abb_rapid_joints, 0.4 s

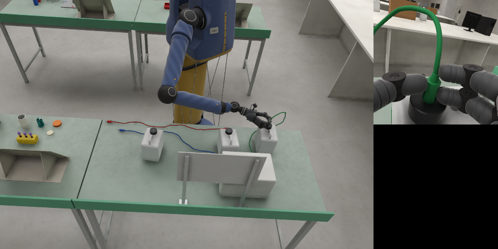R joints 61 47 -106 112 41 -29 137, 831 -64 207, 86 49 -12, 50 -85 17, 11, tips 0 -21 159, 15 12 160, -15 12 160. Torso joints 931. Base. Camera 1556 -1356 1577, -54 43 -73, 58 81 5
MoveAbsJ [60.7,46.9,-106.4,111.6,40.5,-28.5,137.0], vmax, fine, tool0;
g_MoveTo 10.5;
Set_thumb [0.0,-20.8,158.7];
Set_index [15.2,12.3,160.0];
Set_middle [-15.2,12.2,160.2];
Set_torso [931.4];
Set_base [0.0,0.0,0.0];

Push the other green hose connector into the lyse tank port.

MoveAbsJ [60.2,47.6,-106.7,113.2,41.7,-28.7,135.5], vmax, fine, tool0;
g_MoveTo 31.9;
Set_thumb [0.0,-27.7,158.4];
Set_index [15.2,26.2,160.3];
Set_middle [-15.2,26.1,159.8];
Set_base [0.0,0.1,0.0];
